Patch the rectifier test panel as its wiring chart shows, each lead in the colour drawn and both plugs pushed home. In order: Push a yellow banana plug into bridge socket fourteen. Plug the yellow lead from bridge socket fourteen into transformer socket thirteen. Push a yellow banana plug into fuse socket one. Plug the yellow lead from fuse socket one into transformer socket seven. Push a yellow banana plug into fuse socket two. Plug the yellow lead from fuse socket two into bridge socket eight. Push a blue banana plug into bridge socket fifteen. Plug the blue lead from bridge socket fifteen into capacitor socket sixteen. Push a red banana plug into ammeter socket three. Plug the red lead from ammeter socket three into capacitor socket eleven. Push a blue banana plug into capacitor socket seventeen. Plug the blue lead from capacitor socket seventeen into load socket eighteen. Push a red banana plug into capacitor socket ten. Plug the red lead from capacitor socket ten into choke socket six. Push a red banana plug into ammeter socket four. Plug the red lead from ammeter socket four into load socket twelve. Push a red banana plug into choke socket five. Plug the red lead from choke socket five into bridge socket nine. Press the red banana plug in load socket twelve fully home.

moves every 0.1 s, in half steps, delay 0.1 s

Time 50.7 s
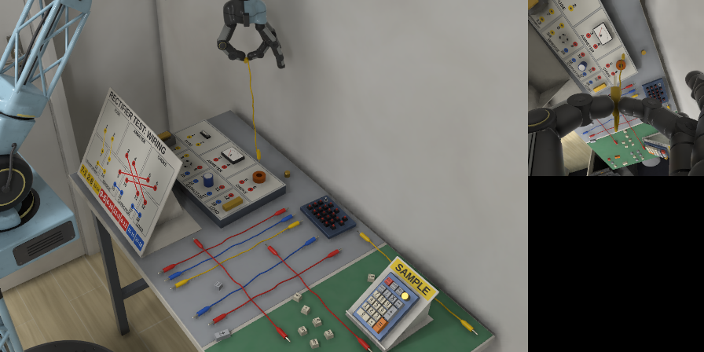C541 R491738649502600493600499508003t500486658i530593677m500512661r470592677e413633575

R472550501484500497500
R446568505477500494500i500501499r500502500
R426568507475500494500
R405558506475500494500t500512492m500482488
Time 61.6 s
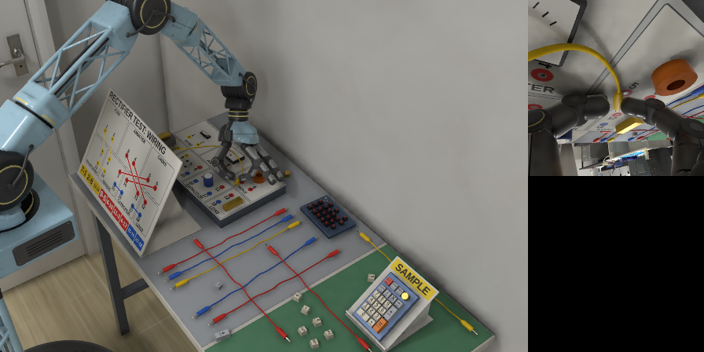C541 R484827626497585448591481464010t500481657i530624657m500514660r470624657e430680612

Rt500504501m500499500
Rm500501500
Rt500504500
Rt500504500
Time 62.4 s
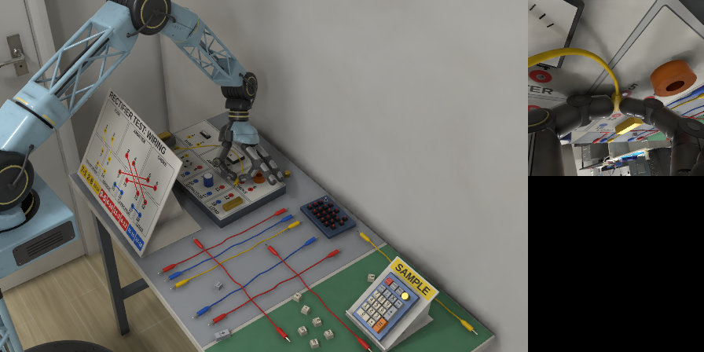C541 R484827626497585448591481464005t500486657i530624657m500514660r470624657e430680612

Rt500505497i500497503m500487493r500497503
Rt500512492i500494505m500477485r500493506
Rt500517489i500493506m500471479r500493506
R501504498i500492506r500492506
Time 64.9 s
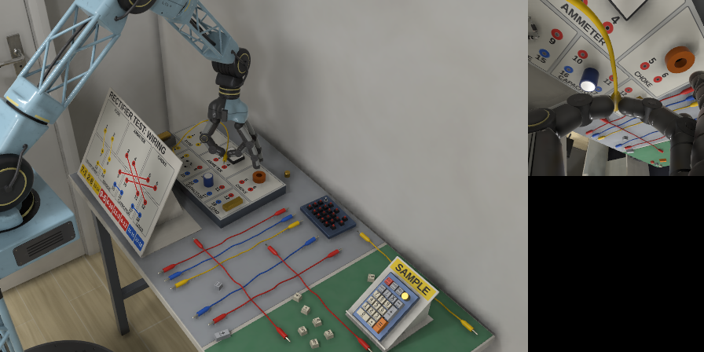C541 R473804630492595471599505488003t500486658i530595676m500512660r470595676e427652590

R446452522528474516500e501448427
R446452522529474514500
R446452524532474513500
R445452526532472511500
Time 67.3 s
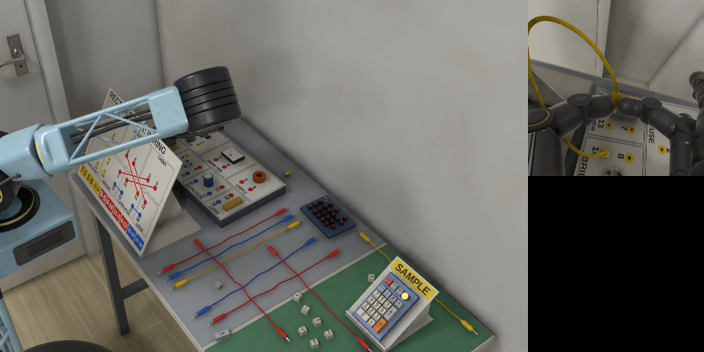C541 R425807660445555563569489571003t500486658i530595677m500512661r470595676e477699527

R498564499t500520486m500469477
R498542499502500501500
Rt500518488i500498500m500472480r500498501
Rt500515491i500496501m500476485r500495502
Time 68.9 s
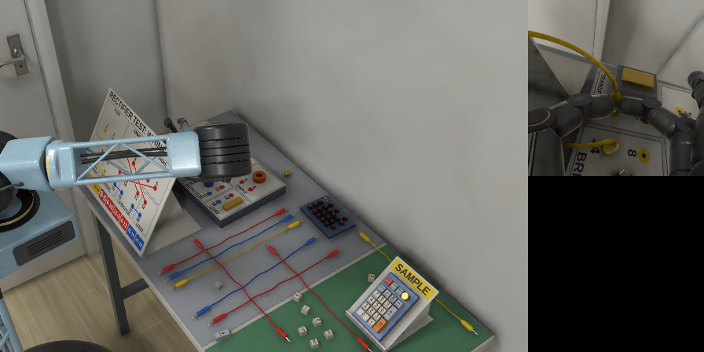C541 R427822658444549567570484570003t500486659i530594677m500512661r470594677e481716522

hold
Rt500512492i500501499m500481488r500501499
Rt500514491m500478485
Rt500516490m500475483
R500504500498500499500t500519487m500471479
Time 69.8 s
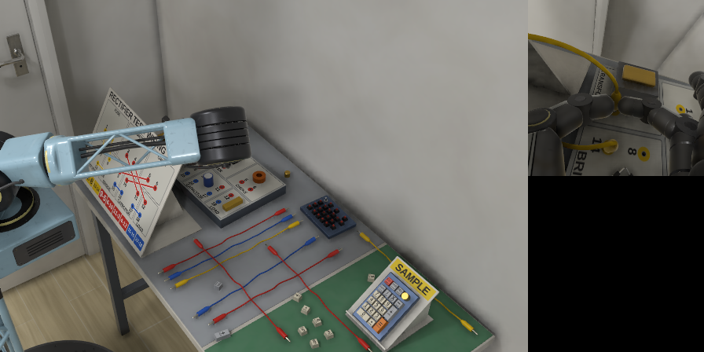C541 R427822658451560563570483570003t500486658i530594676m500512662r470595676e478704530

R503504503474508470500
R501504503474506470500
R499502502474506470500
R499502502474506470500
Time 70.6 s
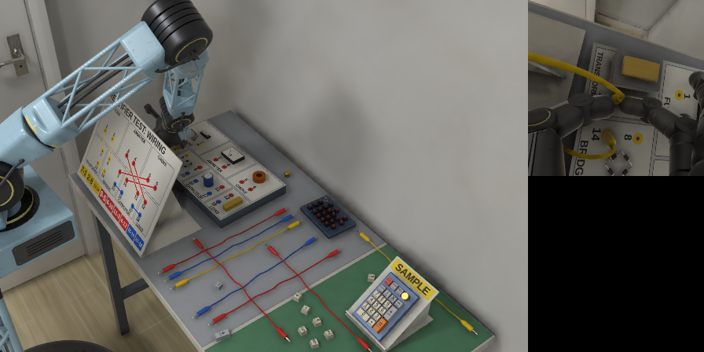C541 R427823658476585548570481569003t500487658i530595676m500513663r470595676e457668563

Rt500498498i500519489m500497495r500521488
Rt500495500i500521487m500504498r500523486
R499502502t500495500i500518487m500505498r500518487
Rt500495501m500505500
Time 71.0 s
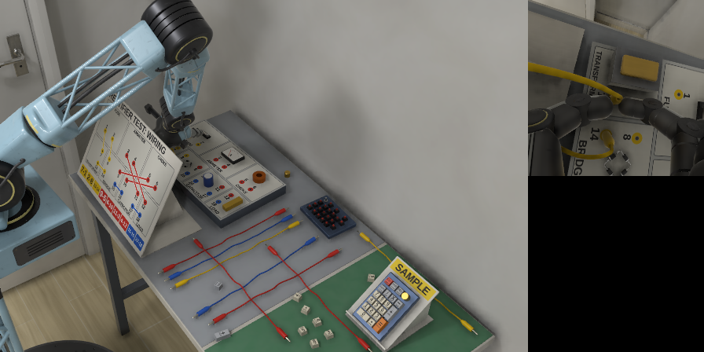C541 R428823659476585547570481569009t500483657i530620661m500515660r470620661e457668563

Rt500498501
Ri500503497m500500501
R501500498t500505500i500502498m500496500
Rt500506500i500502498m500495500
Rm500495500
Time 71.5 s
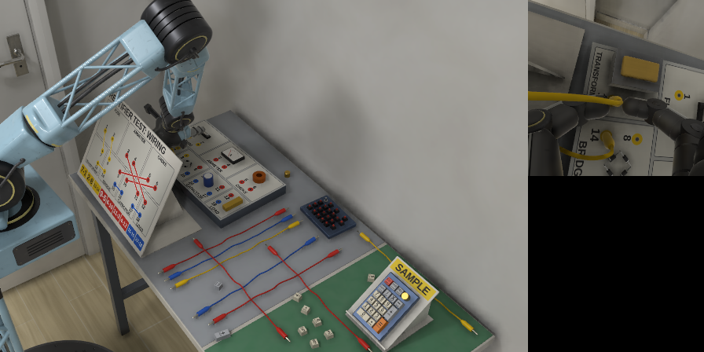C541 R427823658477585547570481569009t500483658i530622659m500516660r470624657e457668563

Rt500499500m500499500
Rt500507496i500501499m500487493r500497503
Rt500514491i500497502m500477485r500493506
Rt500519487i500494505m500470479r500493506
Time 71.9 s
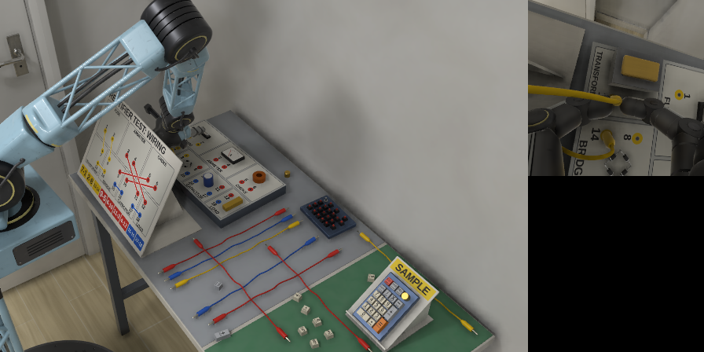C541 R427823658476585547570481569004t500485658i530621660m500512660r470623658e457668563

Rt500520487i500493506r500492506
R502504501i500495504m500471479r500492506
R500510500i500495503r500492506
R500516500t500521486i500496503m500470478r500492505
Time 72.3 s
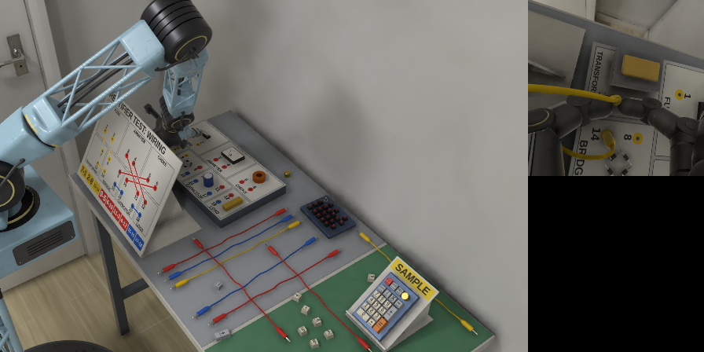C541 R427823658476585547570481569004t500485659i530612667m500512660r470613666e457668563

R500522500r500492505
R500526500
R500530500t500520487i500501499r500493504
R499526502
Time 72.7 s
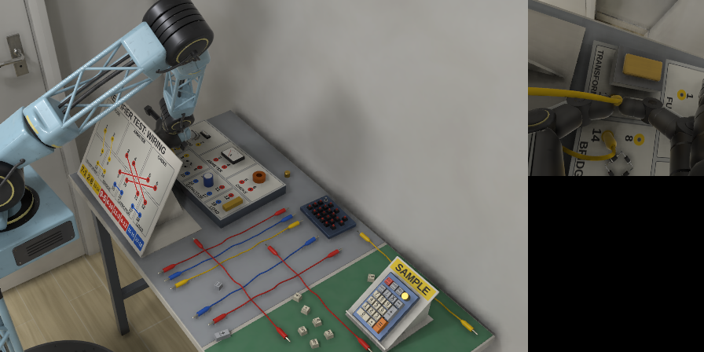C541 R427825658476585547569481569004t500486658i530608670m500513660r470605672e458670564

hold
R499520502r500497501
hold
Rr500497501
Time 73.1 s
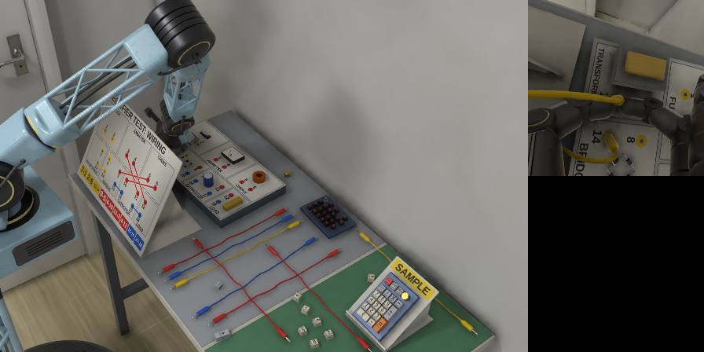C541 R427826658476585547569481569004t500486657i530604673m500514660r470599675e459671564

Rt500518489i500506496m500469479
R499512504t500513492i500510493m500476484r500506497
R499510504t500505498i500517488m500489494r500510495
R497508503t500495501i500514490m500503499r500524485
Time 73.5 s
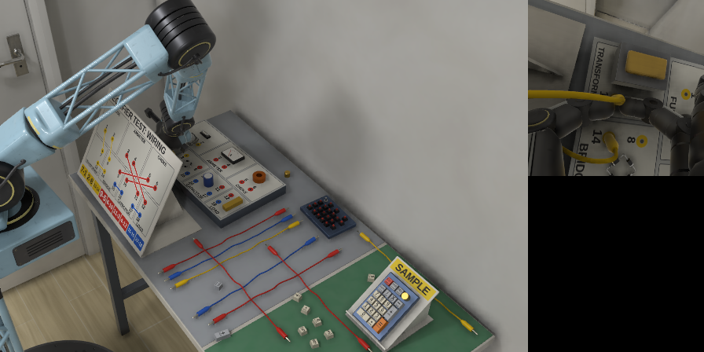C541 R428826658476585547570481569004t500486657i530608671m500513660r470600674e458671564

R497506501t500497502m500501500r500522485
R497502501t500493502i500505496m500505501r500515488
R499496497t500497501i500506494m500503501
R504486489t500495500m500506500
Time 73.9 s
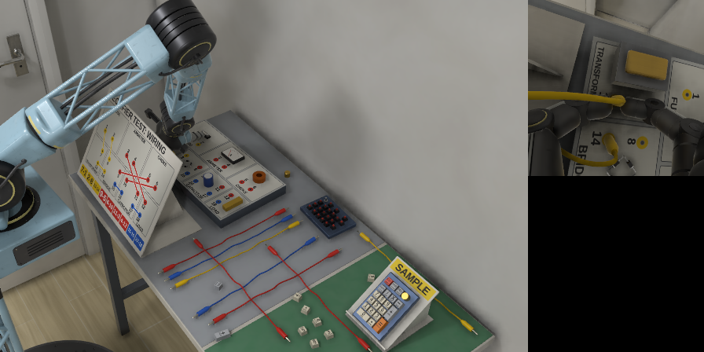C541 R427827658476585547570481569011t500482658i530620661m500517660r470623658e458671564

R512478477i500504496
R517464468i500503497m500502500
R517452468i500503497
R516436472
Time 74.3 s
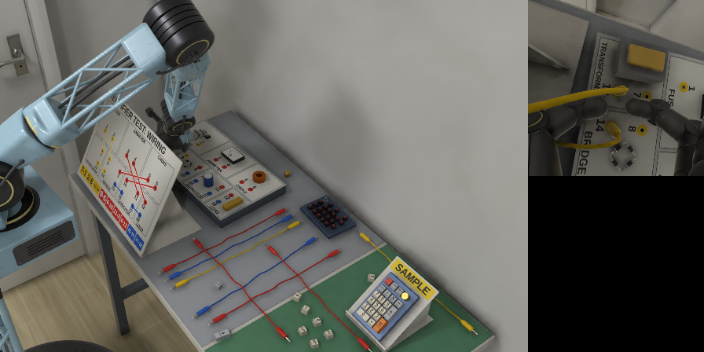C541 R430822654477585547570481569019t500478658i530619662m500521660r470625657e457665557

R513432475i500503497
R508452482i500506494
R503482492i500507494
hold
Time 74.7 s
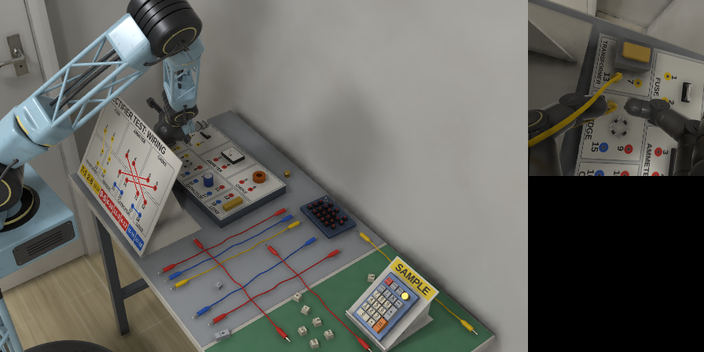C541 R432811649477585547570480569019t500478658i530618663m500520660r470625657e452656551

Ri500504497
Ri500503497
R508502507
R522504522
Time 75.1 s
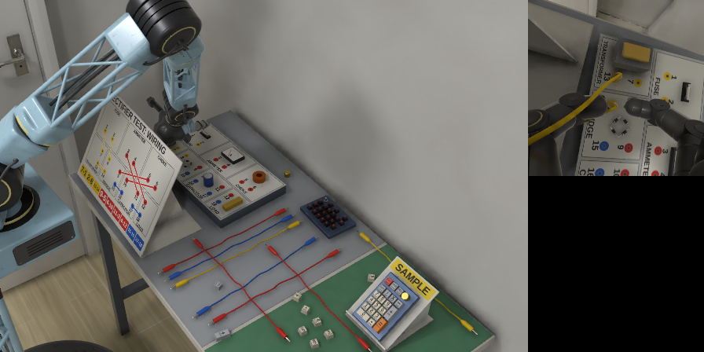C541 R432811649477585547570481569019t500478658i530623658m500520660r470625657e453657552

R533506534t500499500
R538508538
R538506538
R542500539
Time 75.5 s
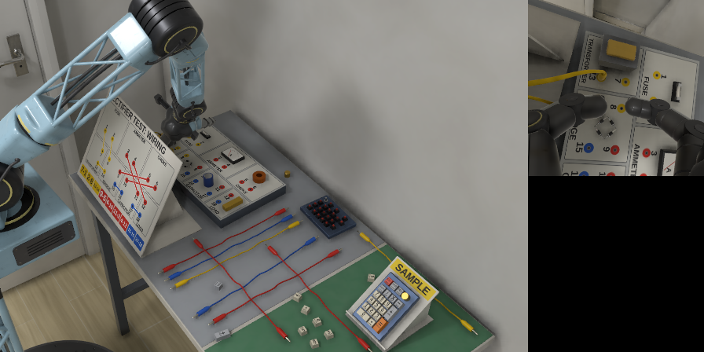C541 R438812656476585547570481569020t500477658i530625657m500520660r470625657e453660557

R542494544e501512523
R546492545e499512523
R545488547e497510527
R545488547t500501500e497510528
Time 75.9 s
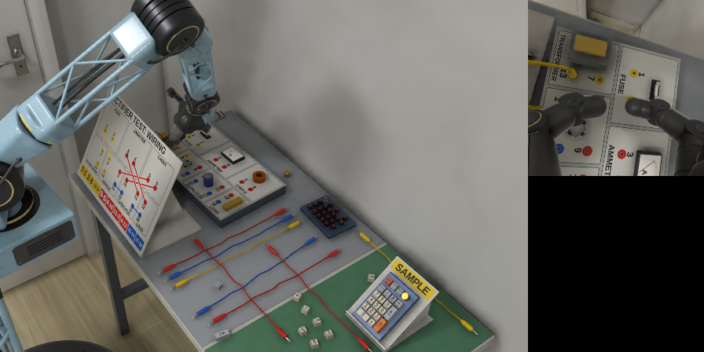C541 R447811664476585547570481569020t500477658i530625657m500520660r470625657e453662562

R536490537e497508522
R521496518e499506510
R507496504
hold
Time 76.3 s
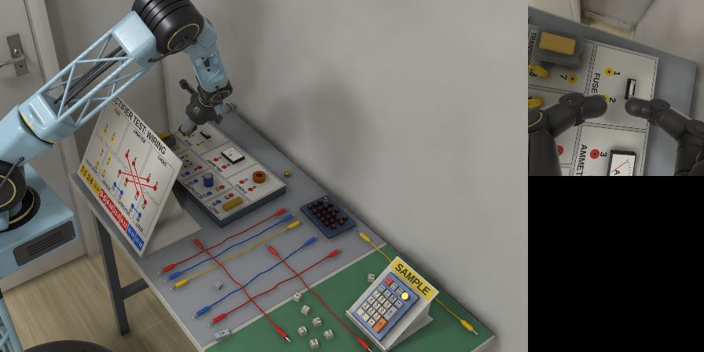C541 R453810671476585547569481569019t500478658i530625657m500520660r470625657e453663565

hold
R529492482497494497500
R558482460496486494500
R571480433496484492500
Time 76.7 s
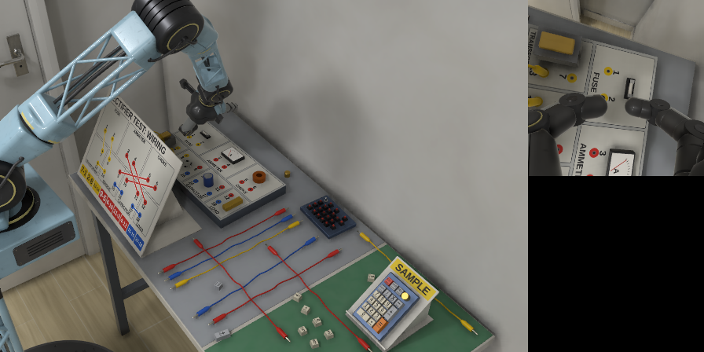C541 R456809669476586546567481571019t500478658i530625657m500520660r470625657e452662563

R561488413496484494500
R550494403494482494500
R545494397494482494500
R546494395494482494500
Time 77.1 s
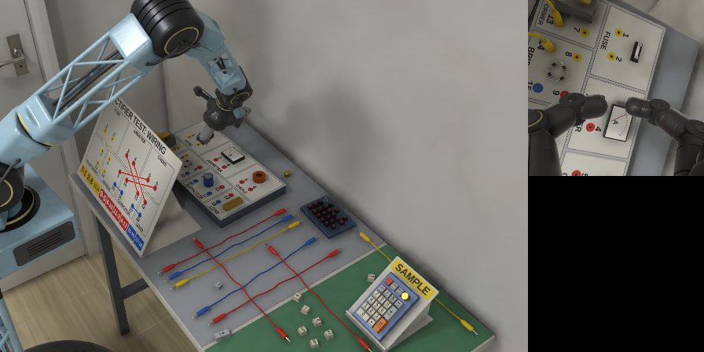C541 R468806651475588540557480580019t500478658i530625657m500520660r470625657e454659552

R547494391493484496500
R546496393493484496500
R546496393493482496500
R546494393495482496500
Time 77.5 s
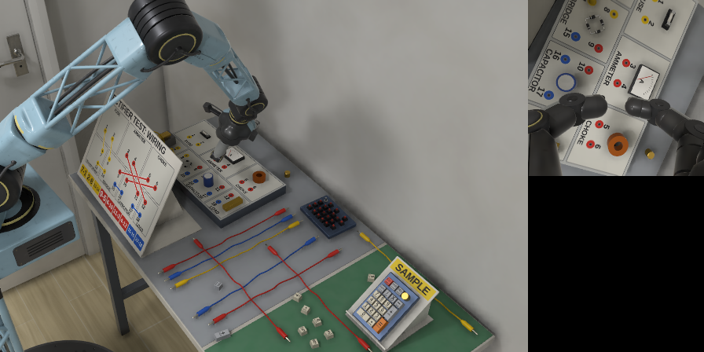C541 R477805630475591534547481586019t500478658i530625657m500520660r470625657e454656540

R546494393495482496500
R546496393495482496500
R546496395493482496500
R546496395492484497500
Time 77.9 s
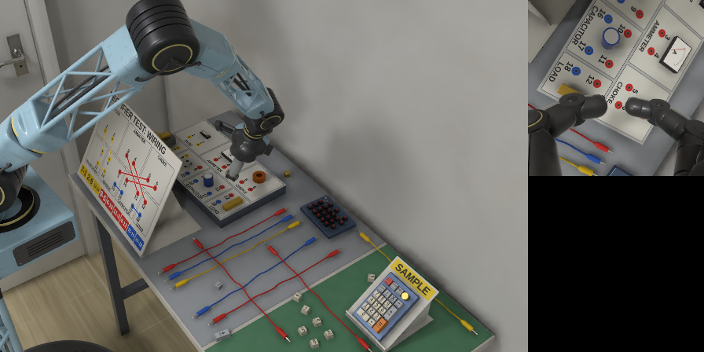C541 R487804608473592528535482592019t500478658i530625657m500520660r470625657e454655528

R546496393492482497500
R546494393494482498500
R546494395494482498500
R546494395494482498500
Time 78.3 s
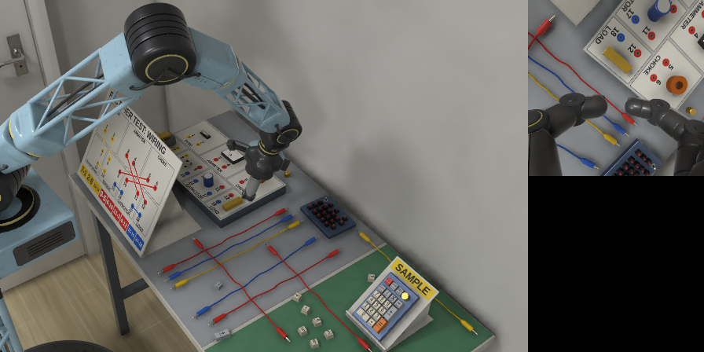C541 R496803586472594522523485596019t500478658i530625657m500520660r470625657e454655519

R546496395494482498500
R546496393494482498500
R545496393494482498500
R538496399494482500500e503512459
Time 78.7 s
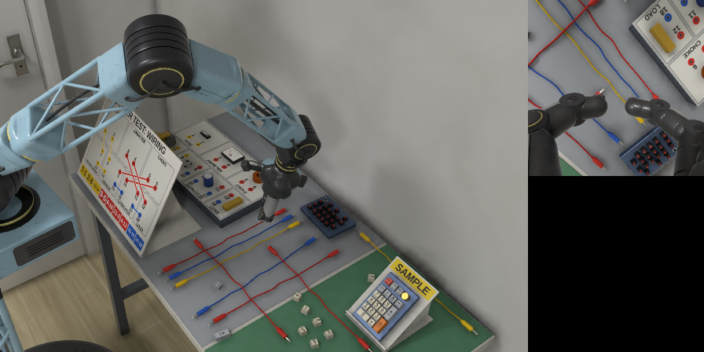C541 R505802565471595515511487599019t500478658i530625657m500520660r470625657e454656510

R527500406493482502500
R501504422494480504500
R467508440495480509500
R429512461493478515500
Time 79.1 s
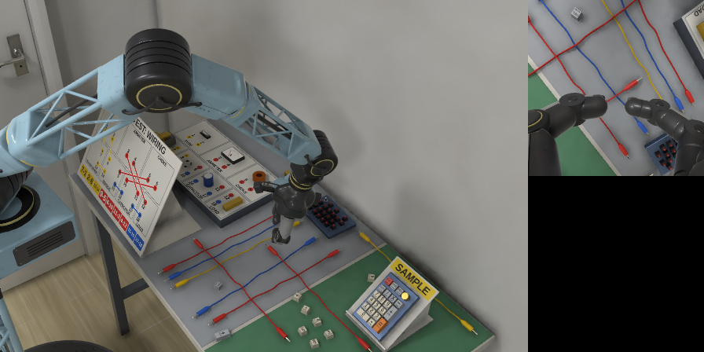C541 R508802547468594508497490599019t500478658i530625657m500520660r470625657e455658504

R406518473494476519500
R396522478495476521500
R394522475494478523500
R398522472494478523500
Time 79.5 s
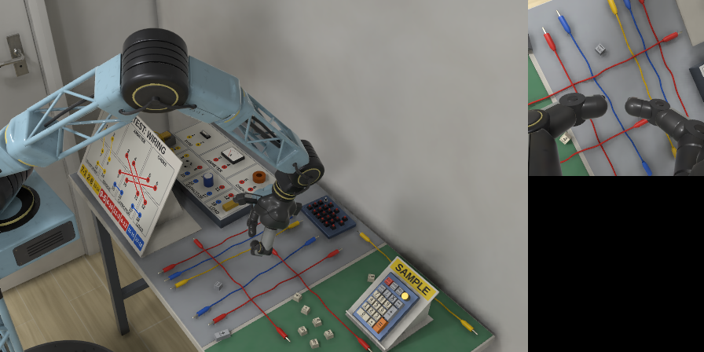C541 R490806541456590499482492598019t500478658i530625657m500520660r470625657e454657504

R400526471496478524500
R405536468498478525500
R407544469499480527500e527540490
R413552477500480525500e534552492
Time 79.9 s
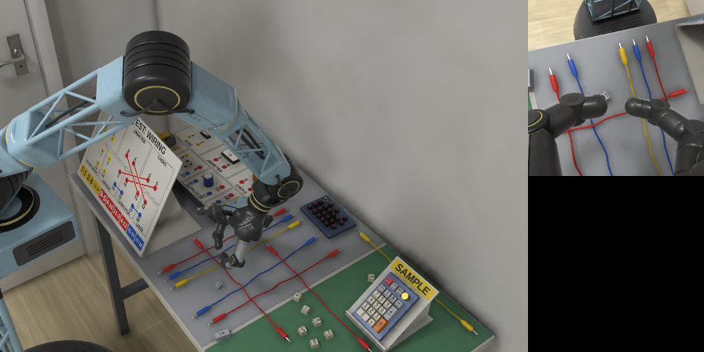C541 R470811534443581490469490595019t500478658i530625657m500520660r470625657e457661503

R417558485501482523500
R430560495500486519500
R444560509500490513500
R461558521
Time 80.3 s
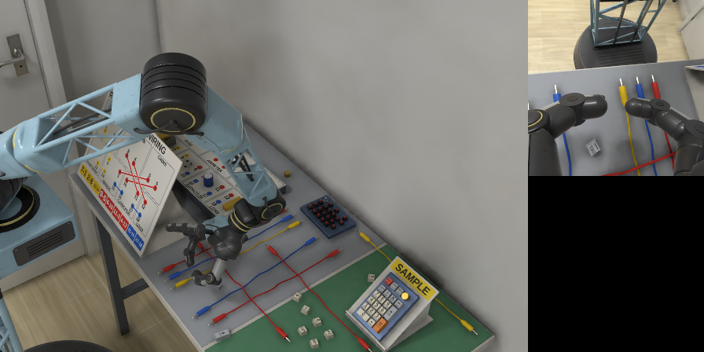C541 R454823531433572483460484590019t500478658i530625657m500520660r470625657e464672504

R473554525499498502500
R486534516
R496514507
hold
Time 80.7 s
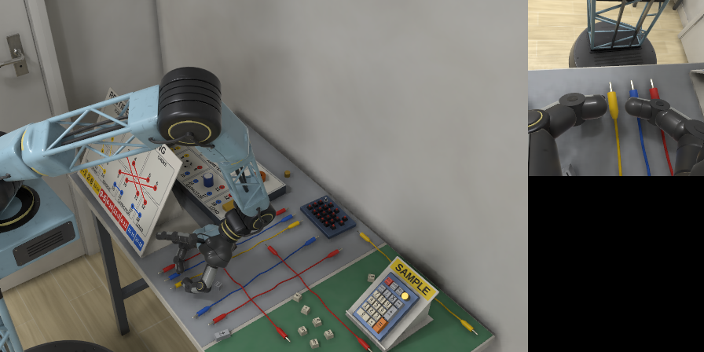C541 R449832535432571481459484590019t500478658i530625657m500520660r470625657e468678507

hold
R501510503
R502520501
R500524500
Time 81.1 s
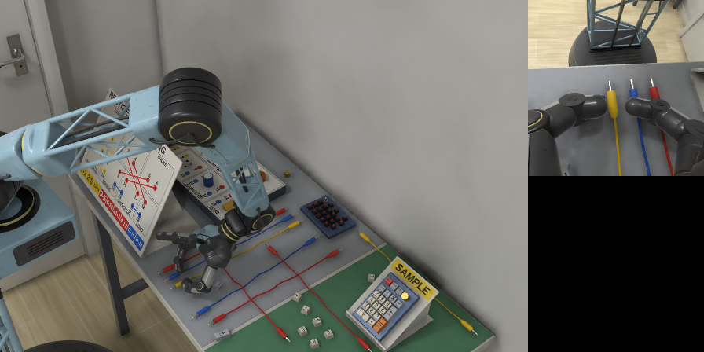C541 R449833535432571482459484590019t500478658i530625657m500520660r470625657e469680507

R501520498
R500510500
Rt500500501m500498500
R499506502t500503501m500495500
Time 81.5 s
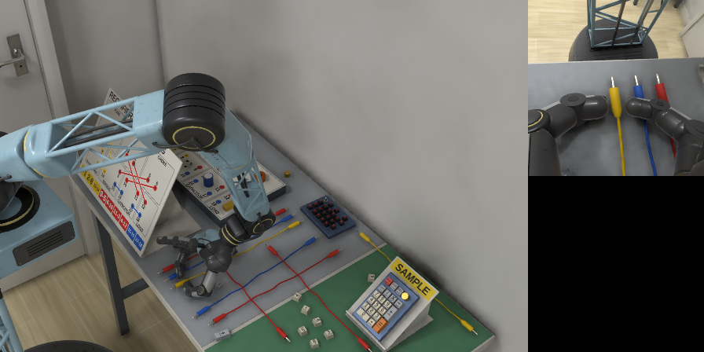C541 R449835535432571481459485590018t500479657i530625657m500520660r470625657e469681508

R499506504m500495500
Rt500503501m500495500
Rt500503501m500495500
Rm500495500
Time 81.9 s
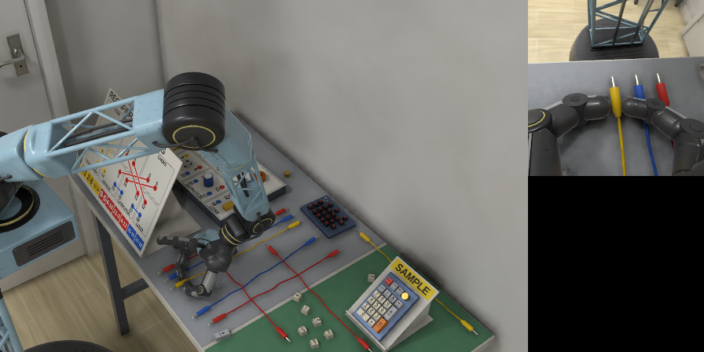C541 R449836535432571481459485590009t500482657i530625657m500515660r470625657e469681508

Rt500503501m500495500
Rt500503501m500499500
Rt500504498i500497503m500490494r500497503
Rt500511493i500493506m500479485r500493506
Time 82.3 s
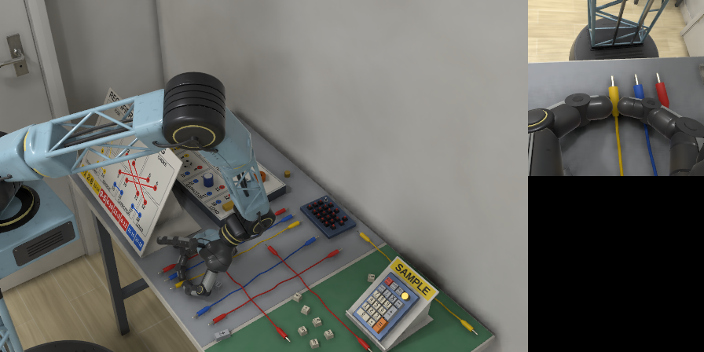C541 R450836535432571481459485590004t500484657i530625657m500512661r470625657e469681508

Rt500516489i500493506m500471478r500493506
R499504502i500492506r500492506
R499502502t500518489i500492506m500470478r500492506
R499500502i500492506r500492506
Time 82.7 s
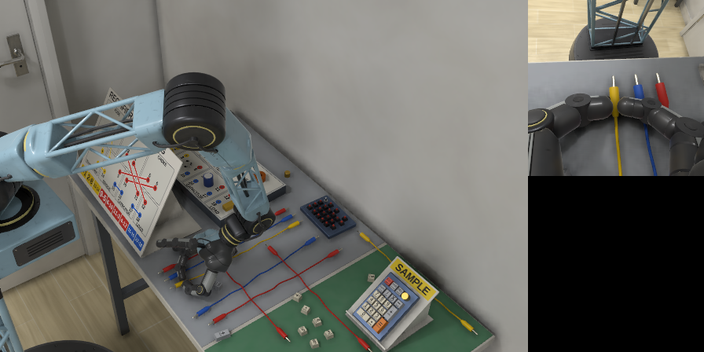C541 R449836535432571481459485590004t500484657i530616664m500511660r470617663e469681508

Ri500492505r500492506
R498494499i500492505r500492505
R498484499i500492505r500492505
R500472500i500492505r500492505
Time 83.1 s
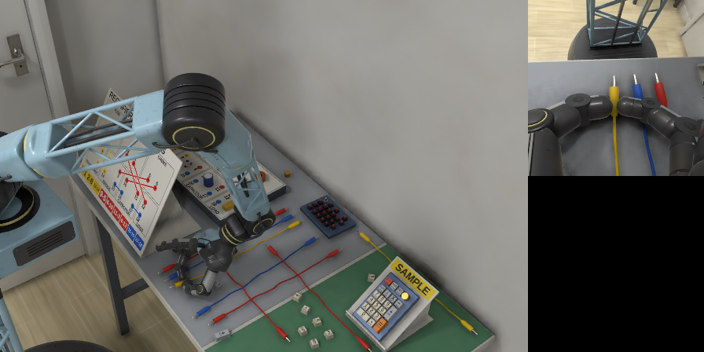C541 R449835535432571482459484590003t500484658i530606671m500511660r470611667e469680507

R500464500t500517488m500472480r500492505
R500474500t500514491i500495503m500477485r500492505
Rt500511493i500495502m500482488r500492505
Rt500509494i500498501m500486491r500493504
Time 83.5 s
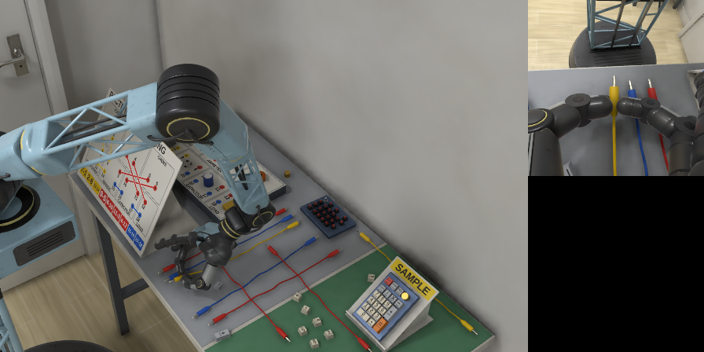C541 R449829535432571482459484590003t500484658i530599675m500511661r470602674e467676507

R500500500r500497501
Ri500499500r500500499
Ri500500499r500501499
Rr500498501
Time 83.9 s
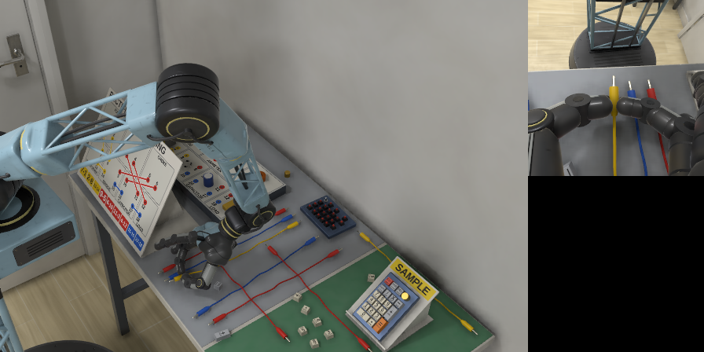C541 R449829535432571482459484590003t500484658i530596676m500511661r470597675e467676507

Ri500498500r500497501
hold
R503482503499502496500e488484479
R510444508501504485500e462450449
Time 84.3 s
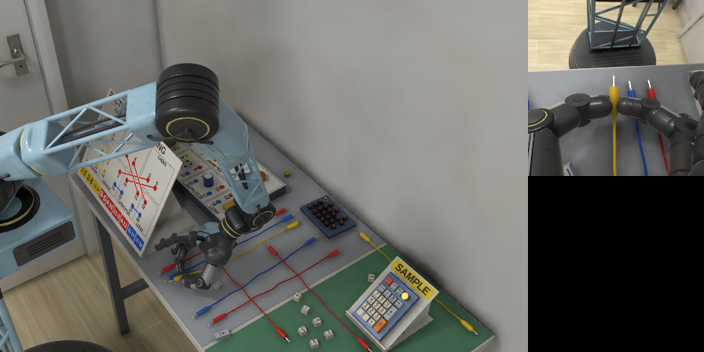C541 R449829535432571482459484590003t500484658i530594676m500511661r470594676e466675506

R515408511502506475500e436410447
R517394512503506472500
R516396516503506472500i500501500
R518398515503506473500t500511493m500483489
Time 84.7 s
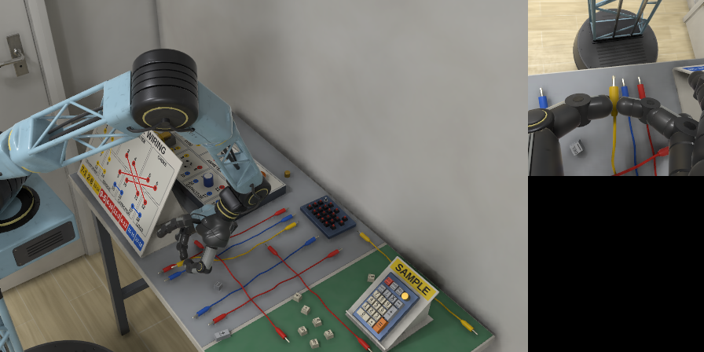C541 R453812538444582485460490591003t500484658i530594676m500511661r470594676e451655500

R519396513504508474500t500510494m500484491
R523396514504508474500
R527396520505508472500t500512492m500482488
R532394525505508472500t500515490m500477484e392418514
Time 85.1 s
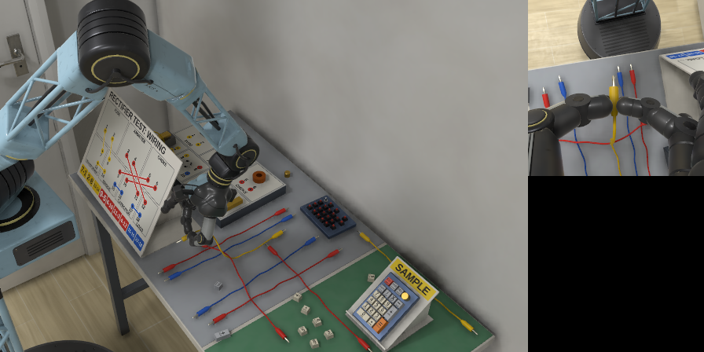C541 R457791541460591489463495593003t500484658i530595676m500510661r470594676e430634502

R535392529505508472500t500516489m500475482e391426518
R535392529504510476500t500518487m500472479
R532390532503510478500t500519487m500471478
R531390534504510480500
